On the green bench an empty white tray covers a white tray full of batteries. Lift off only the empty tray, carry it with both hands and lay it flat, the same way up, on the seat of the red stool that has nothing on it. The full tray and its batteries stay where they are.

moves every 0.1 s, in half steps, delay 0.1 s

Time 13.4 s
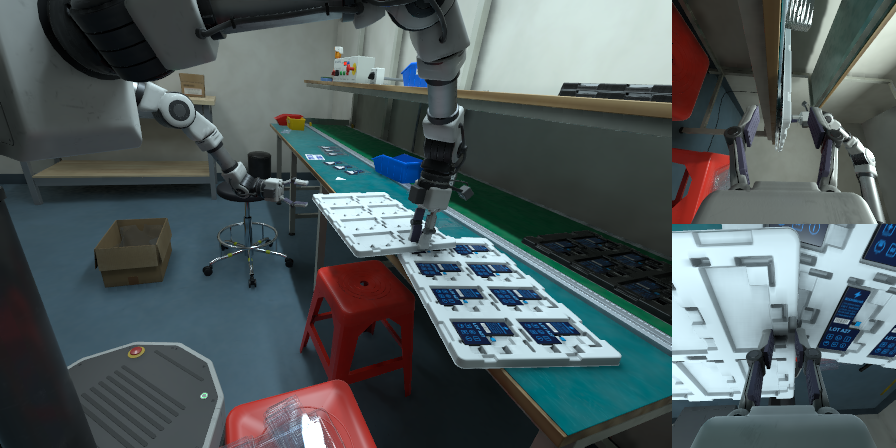C524 R550580413494600494534497406026e518466376 L477588495598498479499400504062e382527477

R463498559498494500500 L504496494500500500478
R472498542500496500500 L502496494
R482498527 L500496496
hold
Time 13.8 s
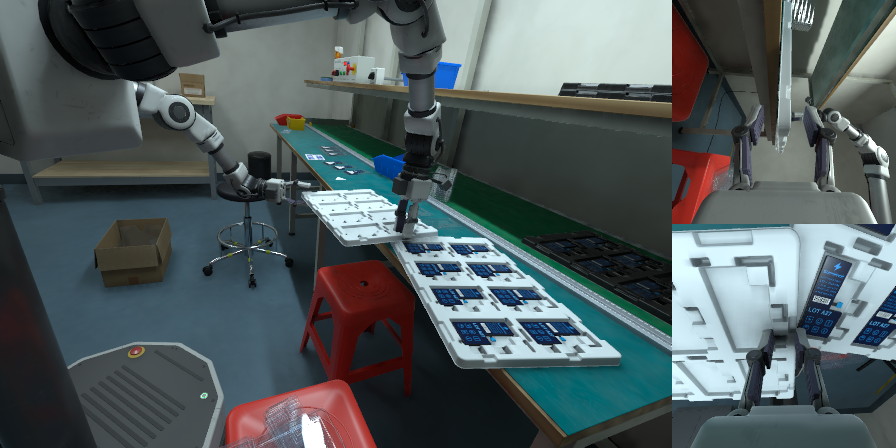C524 R545580423495600493536495407026e515464388 L478588494598498479499400504040e383528476

L498496498
hold
L496496498500502498471
hold
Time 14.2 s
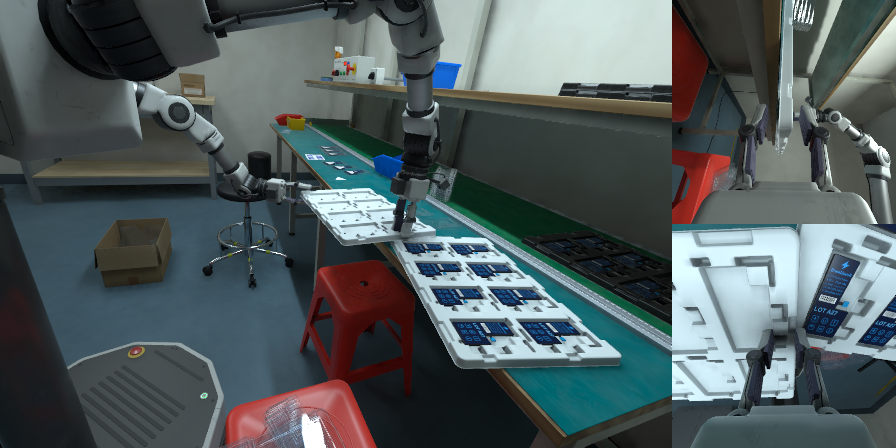C524 R545580423495600493536496407026e515464388 L478588494598498479499400504029e382529476

L496498498500500500500
hold
L496496498
R496498500 L496496498500500500495
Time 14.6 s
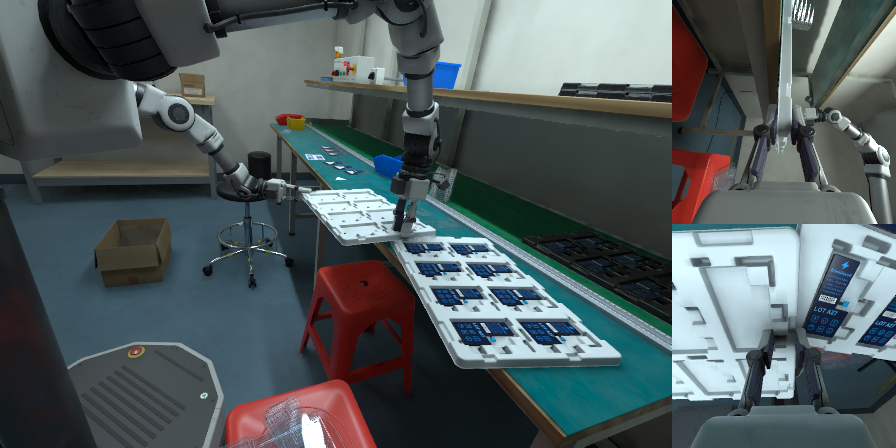C524 R545580423495600493536495407026e515464388 L478588494598498479499400504014e382529476

hold
hold
R496498500500500500520
hold
